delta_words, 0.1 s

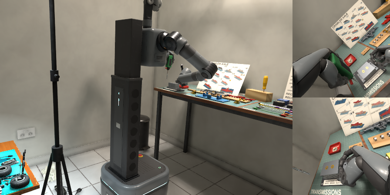R 296 262 1907, -57 46 68, 82 28 50, 0, tips 17 35 108, 24 53 109, 6 44 66, -13 42 58. L 213 96 2002, 0 100 1, -86 0 -52, 36, tips 17 -18 123, 26 -70 124, 6 -70 125, -16 -87 121. Base. Camera 1135, 1 21 98, 100 -5 0

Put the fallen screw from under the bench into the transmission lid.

R left 3 down 13 away 2 open 1t501504499i500496498m500500500r500500500 L up 1 close 15t505463488i498524492m500515494r500500500 B500500500
